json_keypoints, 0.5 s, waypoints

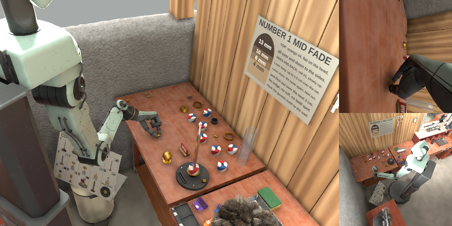R 608 -1 780, -7 -72 -69, 99 -10 1, 4, tips 21 39 148, 22 71 150, 8 54 76, -14 51 68. Base. Camera -323 -575 1836, 68 37 -64, 51 -86 5
{"arm": {"points": [616.4, 85.2, 862.9, 596.5, 0.1, 779.8, 620.1, -2.3, 780.0], "thumb": [20.5, 39.4, 148.4], "index": [21.6, 70.8, 150.2], "middle": [8.5, 53.8, 76.0], "ring": [-14.2, 51.3, 68.1]}, "base": [0.0, 0.0, 0.000]}

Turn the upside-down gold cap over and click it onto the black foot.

{"arm": {"points": [616.4, 84.3, 859.6, 598.2, -0.6, 776.2, 618.5, -2.6, 776.4], "thumb": [21.5, 43.3, 147.5], "index": [21.3, 68.3, 149.2], "middle": [8.5, 52.8, 79.6], "ring": [-13.2, 50.3, 70.6]}, "base": [0.1, 0.0, 0.000]}
